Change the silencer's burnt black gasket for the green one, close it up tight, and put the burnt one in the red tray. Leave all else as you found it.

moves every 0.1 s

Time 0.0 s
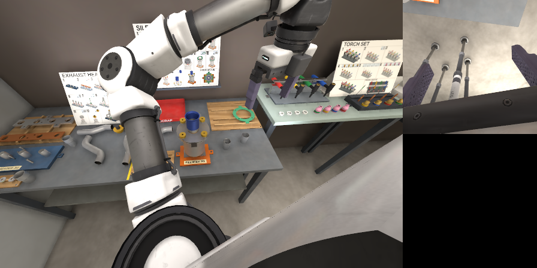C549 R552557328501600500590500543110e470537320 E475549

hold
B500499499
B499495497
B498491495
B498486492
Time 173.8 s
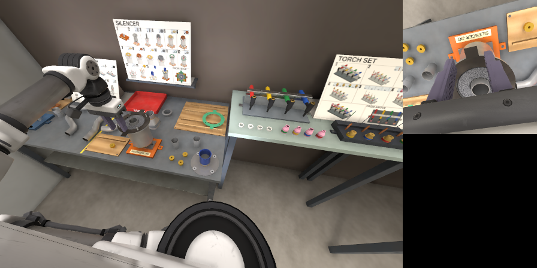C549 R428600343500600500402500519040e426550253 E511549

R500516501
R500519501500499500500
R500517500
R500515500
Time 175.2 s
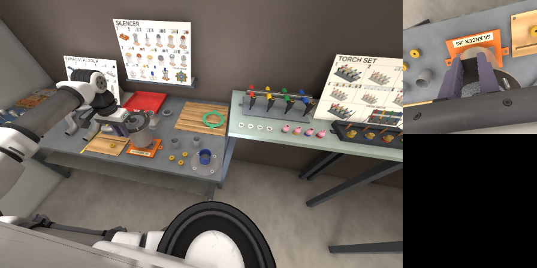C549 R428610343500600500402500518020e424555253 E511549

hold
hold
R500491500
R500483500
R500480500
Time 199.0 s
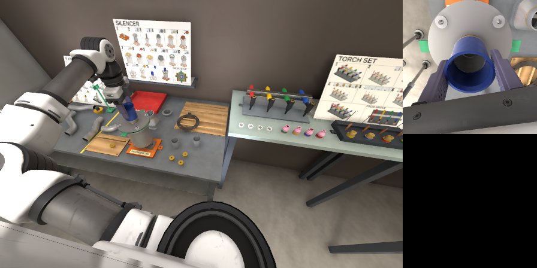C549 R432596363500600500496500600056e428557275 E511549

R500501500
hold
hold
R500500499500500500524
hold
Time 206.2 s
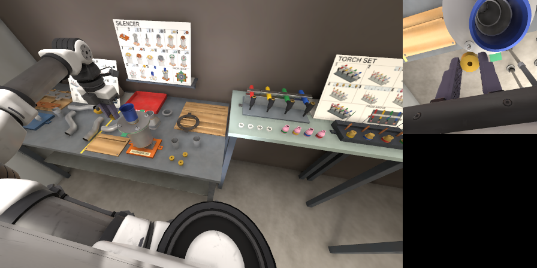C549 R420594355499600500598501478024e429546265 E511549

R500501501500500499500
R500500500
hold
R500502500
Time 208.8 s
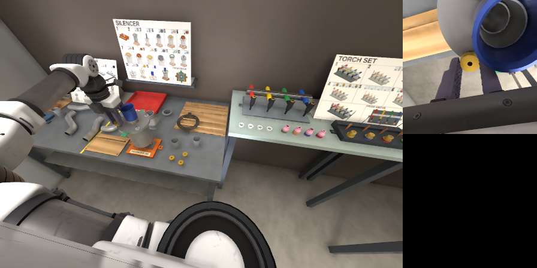C549 R419604355500600500598500478024e427550265 E511549

hold
R501500500
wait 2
R501501500500511500500
R500501500500525500500
R500501500500541500500
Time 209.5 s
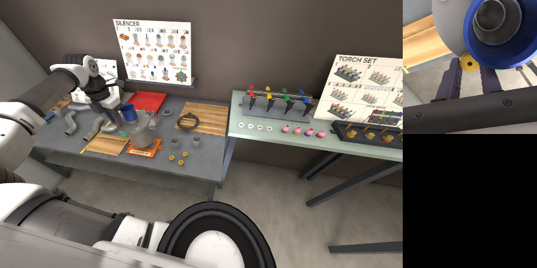C549 R419604355500600500593500462024e427551265 E511549

R500501500500553500500
R500501500500560500500
R501501500500562500500
R501501499499562500500
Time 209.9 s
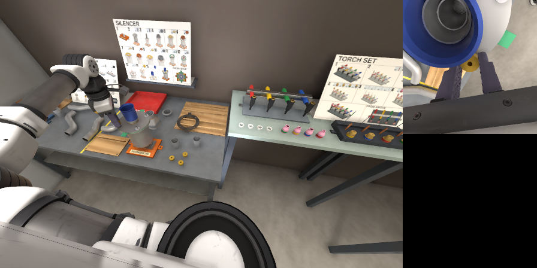C549 R419604355500600500536500407024e426555265 E511549

R501501499499562500500
R500501499499562500500
R500501499499562500500
R500501499499562500500
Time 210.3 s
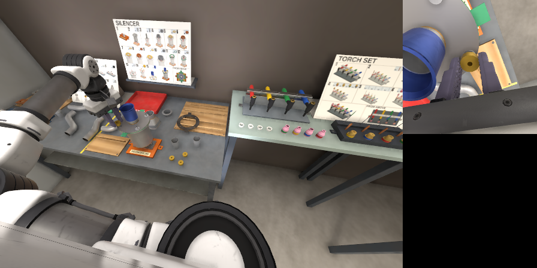C549 R419604355500600501449500414024e425558265 E511549

R500501499499561500500
R500501499499561500500
R500501499499561500500e498511503
R500501499499562500500
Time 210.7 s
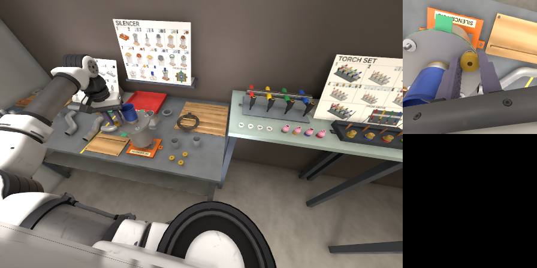C549 R419604355500600501401500486024e424562266 E511549

R500501499499562500500
R500501500499561500500
R500501500499561500500e502492500
R499501500499561500500
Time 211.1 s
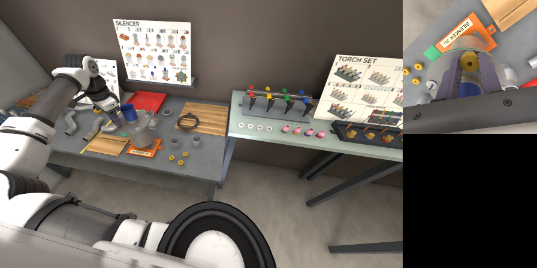C549 R419604355500600500420500560024e424563266 E511549

R499501500500561500500
R499501500500553500500
R500501500500540500510
R500501500500524500500
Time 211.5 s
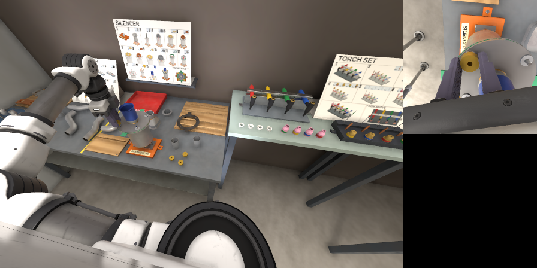C549 R419604355500600500488500599024e424563266 E511549

hold
hold
R499500500
R499496499500491500500
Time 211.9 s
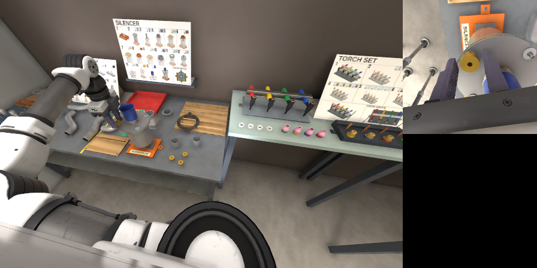C549 R419604355500600500503500600034e424564266 E511549

R498492499500479500500
R497491498500464500500
R496493498500450500500
R497497498500443500500
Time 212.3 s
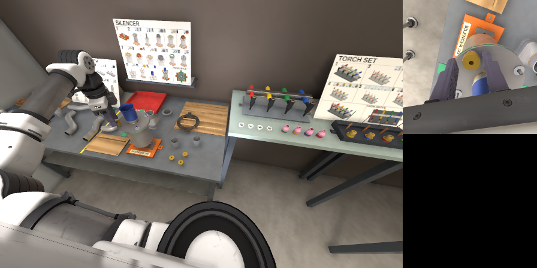C549 R418601354500600500465500594034e424561266 E511549

R499499499500441500500
R500500500500441501500
R500500500500440501500
R500500500500440500500
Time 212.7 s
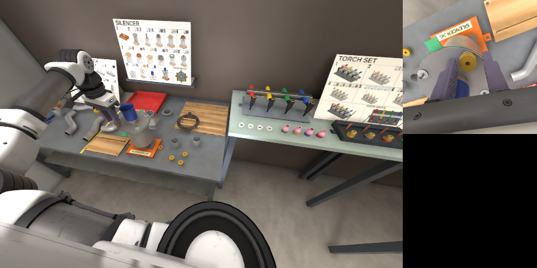C549 R418601354500600500403500524034e425557265 E511549

R500500500501441500500
R500500500501441500500
R500500500500441500500
R500500500500440500500
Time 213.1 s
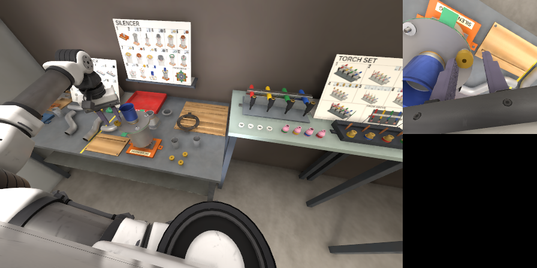C549 R417601354500600500419500441034e426553265 E511549

R500500500500440500500
R500500499500441500500
R500500500500441501500
R501500500500441501500
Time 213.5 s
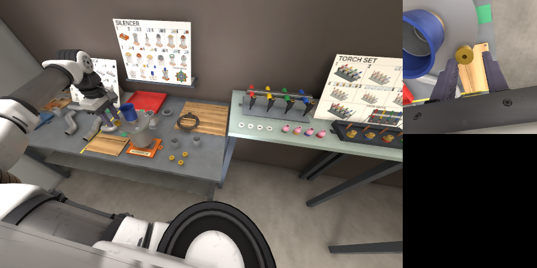C549 R417601354500600500493500400034e428549264 E511549

R501500500500441500500e500498500
R501501501500440500500e498505500
R502504502500440500500
R504507502500449500500
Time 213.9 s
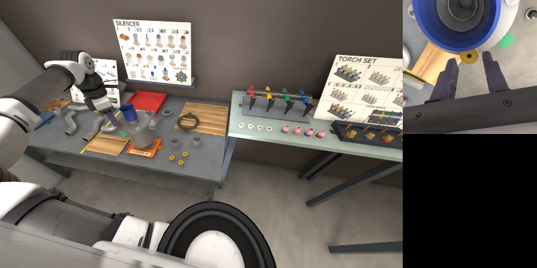C549 R418602354500600500572500431034e428548265 E511549

R504508502500462500465
R502507501500477500500
hold
R500501500500498500500
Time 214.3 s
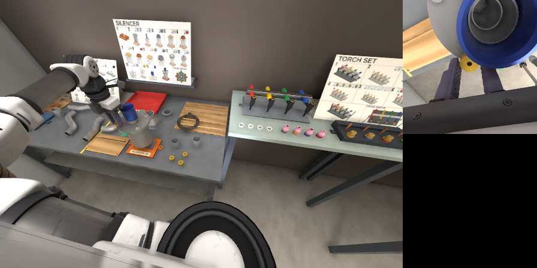C549 R419604355500600500592500462026e429547265 E511549

hold
hold
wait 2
R500500500500512500500
R500500500500526500500
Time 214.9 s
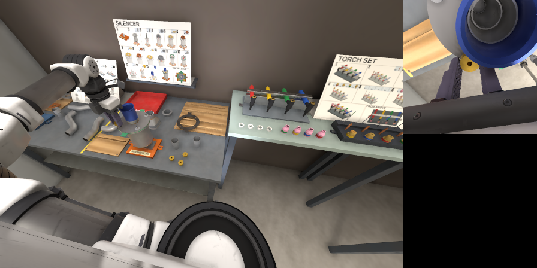C549 R419604355500600500592500461024e428547265 E511549

R500500500500542500500
R500500500500553500500
R500500500500558500500
R500500500500559500500
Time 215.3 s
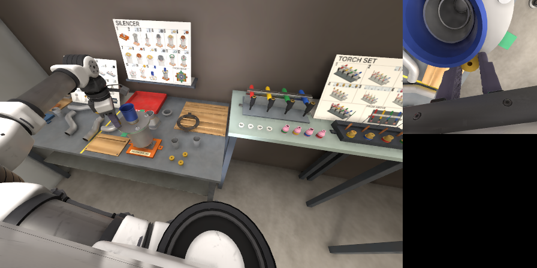C549 R419604355500600500549500413024e427551265 E511549

R500500500500559500500
R500500500500560500500
R501500500499560500500
R501500500499559500500
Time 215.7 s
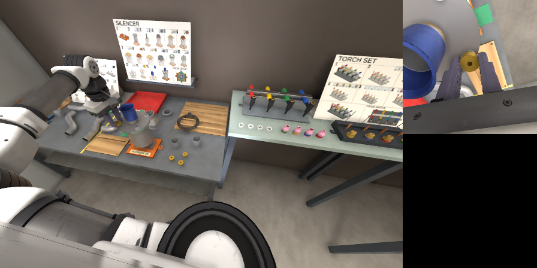C549 R419604355499600500465500406024e426555265 E511549

R500500500499559499500
R500500500499560499500
R500500500500560500500
R500500500500559500500
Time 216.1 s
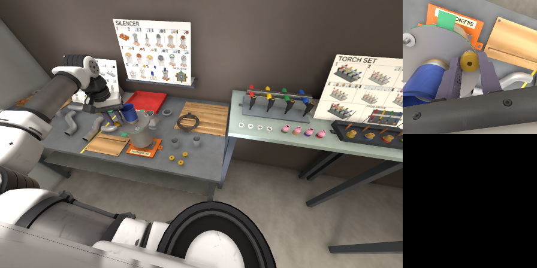C549 R419604355500600500403500476024e425559266 E511549

R500500500500559500500
R500500500500560500500e498510501
R500500500500560500500
R500500500499559500500
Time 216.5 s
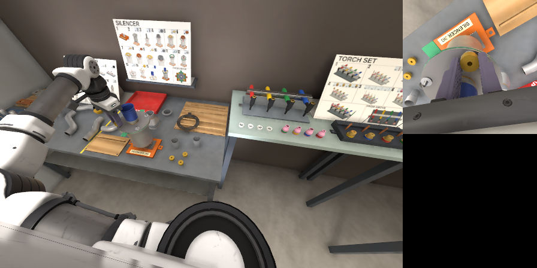C549 R419604355500600500419499559024e424562266 E511549

R500500500499559500500
R500500500499558500500
R500500500500548499500
R500500500499534499511
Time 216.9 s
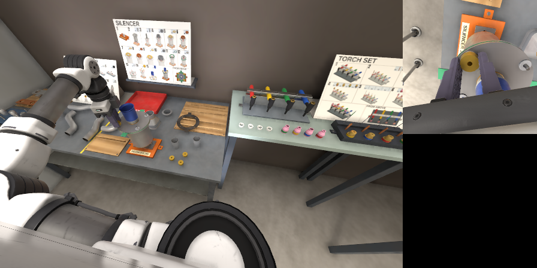C549 R419604355499600500479500598024e424564266 E511549

R500500500499519500500e501496500
hold
hold
R499499500500498500500
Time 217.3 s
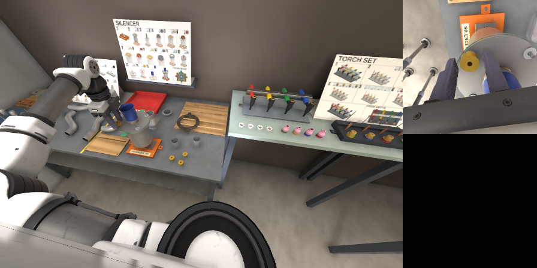C549 R419604355500600500503500600035e424563266 E511549

R498495499500488500500
R498491498500474500500
R497491498500459500500
R496495498500447500500
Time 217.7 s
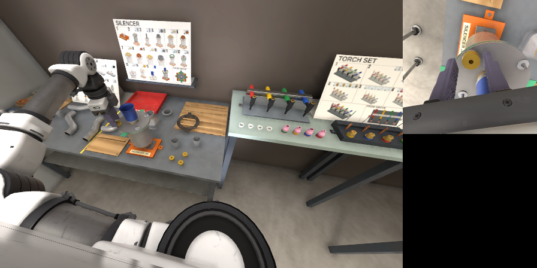C549 R419602355500600500477500597035e424561266 E511549

R497498498500442500500
R499499499500441501500
R501500500501441501500
R501500500501441500500
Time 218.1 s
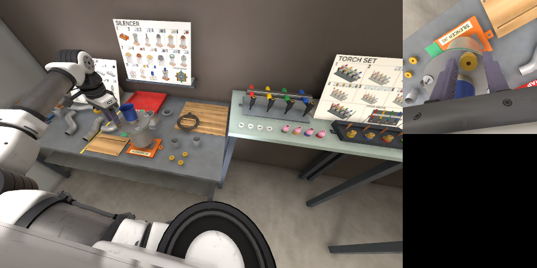C549 R418601354500600500412500548035e425557265 E511549

R500500500500440500500
R500500500500440500500
R500500500500441500500
R500500500501441500500
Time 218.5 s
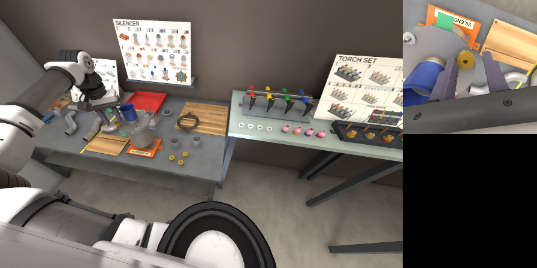C549 R418601354500600500411500454035e426554265 E511549

R500500500500440501500
R500500500500440500500
R500500500500441500500
R500500500500441500500
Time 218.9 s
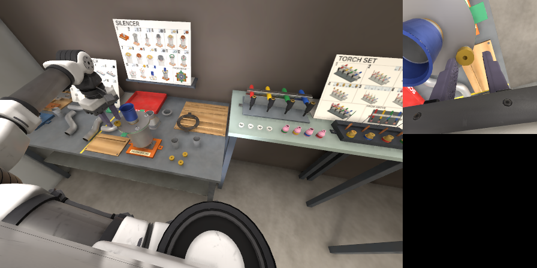C549 R418601354500600500478500402035e427549264 E511549

R500500500500441501500e501497500
R500500500500441501500e499502500
R501503501500440500500
R503504502500442500500
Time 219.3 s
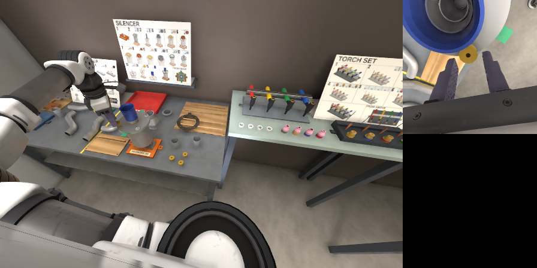C549 R418602354500600500560500420035e428548265 E511549

R504507502500453500500
R503509502500466500465
R501506501500481500500
R501502500
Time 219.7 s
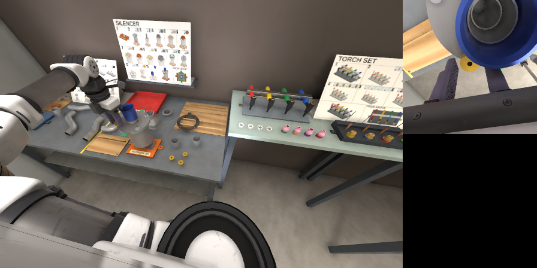C549 R419605355500600500592500461034e429546265 E511549

R500500500
R500500500500500500500
hold
hold
hold
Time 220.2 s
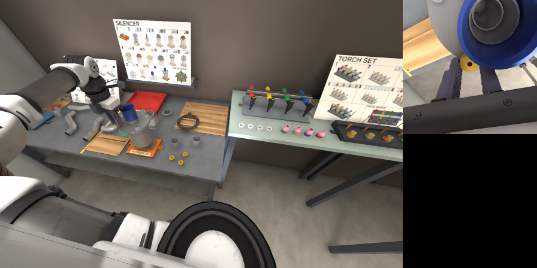C549 R419605355500600500593500462024e429546265 E511549

R500500500500512500500
R500500500500526500500
R500500500500542500500
R500500500500553500500
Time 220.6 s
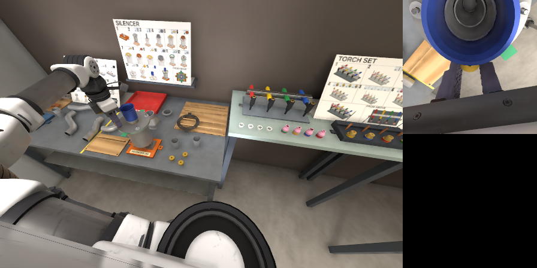C549 R419605355500600500567500426024e428548265 E511549

R500500500500558500500
R500500500500559499500
R501500500500559499500
R501500500500560500500
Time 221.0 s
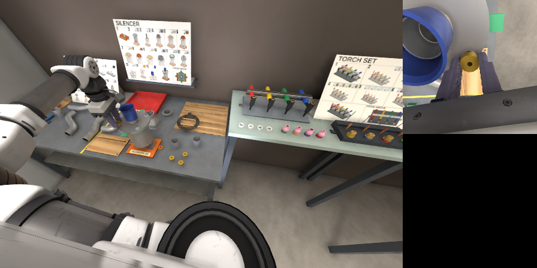C549 R419605355500600500487500401024e427552265 E511549

R501500500500560500500
R501500500499560500500
R500500500499559500500
R500500500499559499500
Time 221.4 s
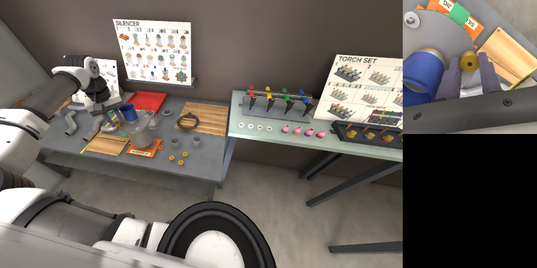C549 R419605355500600500422500437024e425556265 E511549

R500500500500560499500
R500500500500560500500
R500500500500559500500
R500500500500559500500
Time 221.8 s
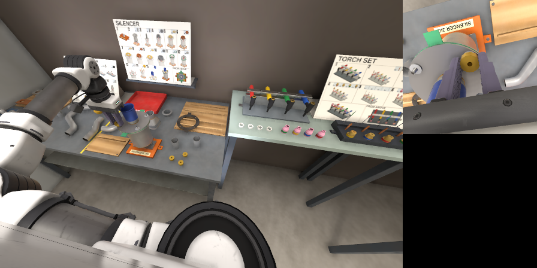C549 R419605355500600500404500529024e425560266 E511549

R500500500500560500500
R500500500500560500500
R500500500499559500500
R500500500499557500500
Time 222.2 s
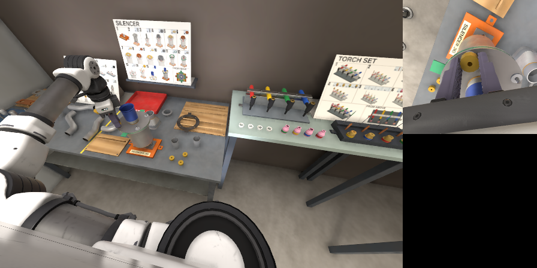C549 R419605355500600500461500592024e424562266 E511549

R500500500500548500500
R500500500500535500511
R500500500500519500500e499506502
hold
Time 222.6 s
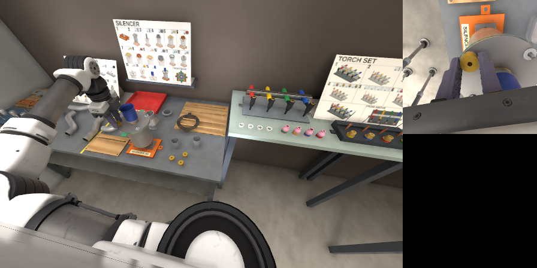C549 R419605355500600500503500600024e424565266 E511549

hold
hold
hold
R500499500500498500500
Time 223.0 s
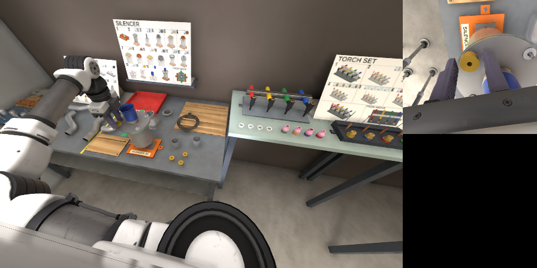C549 R419605355500600500503500600035e424565266 E511549

R499495499500488500500
R497491498500475500500e503481498
R496492498500459500500e504477496
R496494497500447500500e504481496
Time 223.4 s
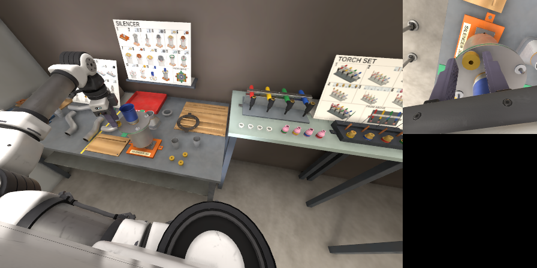C549 R418602355499600500468500595035e425559266 E511549

R498498498500442500500
R499499500500441500500
R500500500501441500500
R500500500501441500500
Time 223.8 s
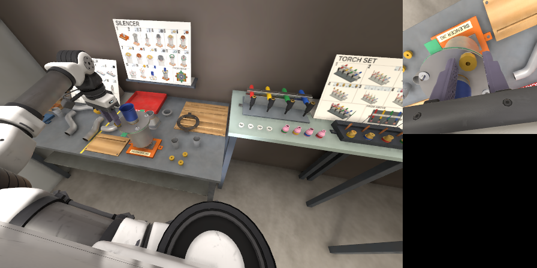C549 R418601354500600500404500528035e426554265 E511549

R500500500500440500500e501497499
R500500500500440500500
R500500500500441500500
R500500500500441501500
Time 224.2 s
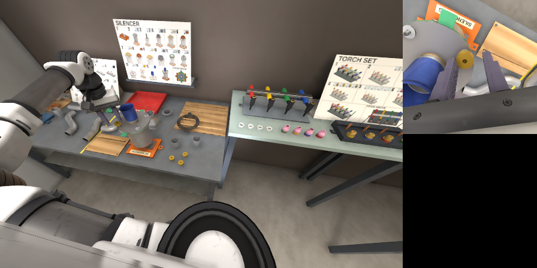C549 R418601354500600500417500445035e427552264 E511549

R500500500500440501500
R500500500500440500500
R500500500501441500500e502493499
R500500500500441500500e502495499
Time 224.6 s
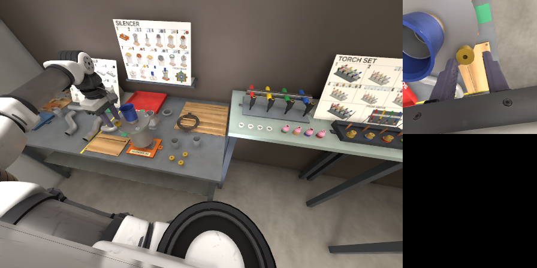C549 R418602354500600500489500401035e428548264 E511549

R500500500500441500500e499503500
R501500500500441501500e498505500
R502502501500440501500
R503504502500442500500
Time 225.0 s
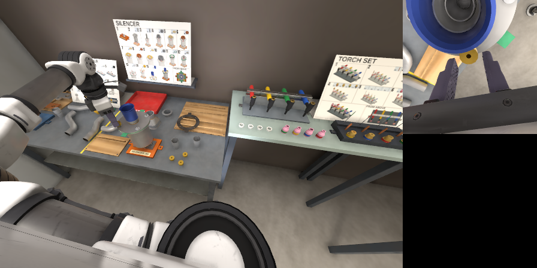C549 R418602354500600500569500427035e428548264 E511549

R503507502500453500500
R503509502500466500465
R502506501500481500500
hold
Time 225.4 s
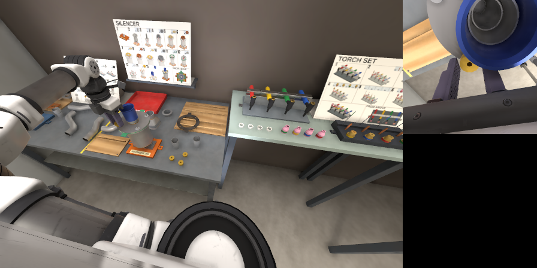C549 R419605355500600500593500462025e429546265 E511549

hold
R500500500
hold
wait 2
R500500500500512500500
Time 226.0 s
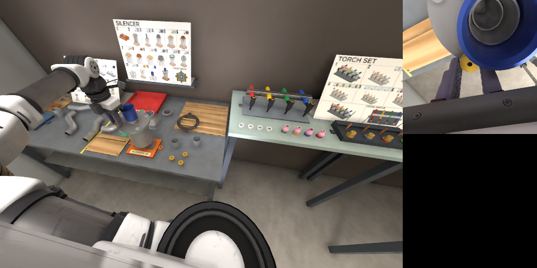C549 R419605355500600500592500460024e429546265 E511549

R500500500500526500500
R500500500500541500500
R500500500500553500500
R500500500500558499500
